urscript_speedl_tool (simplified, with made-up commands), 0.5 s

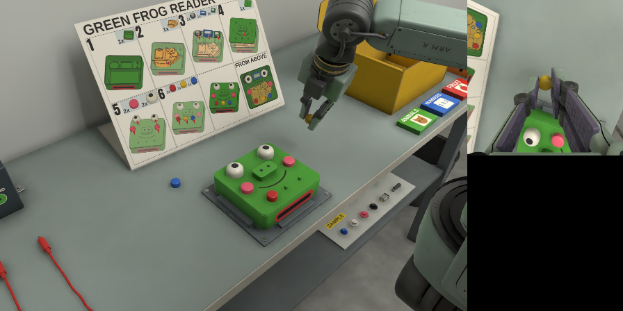R 153 456 680, -7 94 33, 79 26 -56, 17. Camera 555, -1 64 77, 100 1 0

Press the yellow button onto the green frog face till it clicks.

speedl(in_tool([-0.234, 0.056, -0.092, -0.44, -0.37, 0.05]), a=5)
rq_move(239)
